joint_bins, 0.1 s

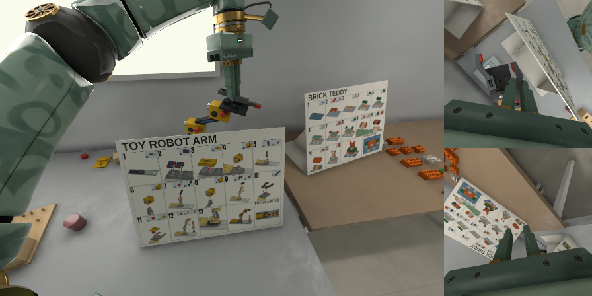R joints 118 98 -92 114 -91 67 88, 512 -422 215, 57 40 -72, -82 18 -55, 22. L joints 131 18 -92 58 -112 137 -119, 596 118 334, -15 -14 -98, -91 40 8, 10. Torso joints 169. Base. Head 18 42. Camera 227 26 486, 70 23 -67, 32 -95 0

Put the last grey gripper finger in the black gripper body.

128 128 128 129 128 128 129 51 125 124 131 125 129 124 133 0 128 128 128 128 128 128
